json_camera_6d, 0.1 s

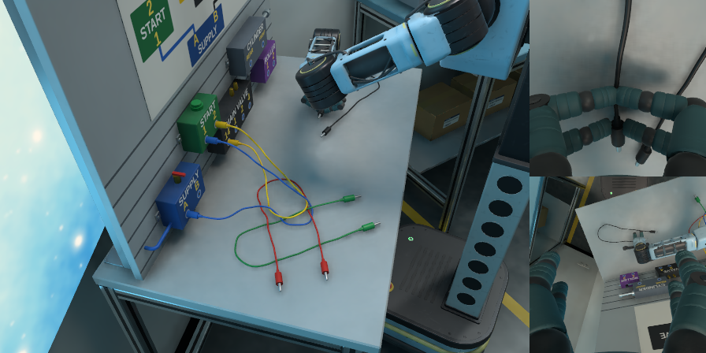R 314 -663 1009, 7 73 68, -53 61 -59, 112, tips 19 -66 131, 19 66 131, -19 66 131, -19 -66 131. L 176 -190 1409, 5 76 64, 91 22 -34, 0, tips 18 4 105, 19 -6 106, -19 -12 107, -19 11 106. Base. Camera 835, -7 -73 -68
{"right": {"position": [0.314, -0.663, 1.009], "rotation": [0.846, 0.314, -0.430, -0.527, 0.607, -0.595], "gripper": 0.112, "thumb": [0.019, -0.066, 0.131], "index": [0.019, 0.066, 0.131], "middle": [-0.019, 0.066, 0.131], "ring": [-0.019, -0.066, 0.131]}, "left": {"position": [0.176, -0.190, 1.409], "rotation": [0.400, -0.606, 0.687, 0.915, 0.221, -0.338], "gripper": 0.000, "thumb": [0.018, 0.004, 0.105], "index": [0.019, -0.006, 0.106], "middle": [-0.019, -0.012, 0.107], "ring": [-0.019, 0.011, 0.106]}, "base": [0.000, 0.000, 0.000]}

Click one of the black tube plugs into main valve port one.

{"right": {"position": [0.315, -0.663, 1.009], "rotation": [0.846, 0.313, -0.430, -0.527, 0.608, -0.593], "gripper": 0.112, "thumb": [0.019, -0.066, 0.131], "index": [0.019, 0.066, 0.131], "middle": [-0.019, 0.066, 0.131], "ring": [-0.019, -0.066, 0.131]}, "left": {"position": [0.137, -0.197, 1.373], "rotation": [0.593, -0.541, 0.597, 0.804, 0.357, -0.475], "gripper": 0.000, "thumb": [0.019, -0.010, 0.092], "index": [0.019, 0.014, 0.083], "middle": [-0.019, 0.011, 0.083], "ring": [-0.019, -0.011, 0.083]}, "base": [0.000, 0.000, 0.000]}
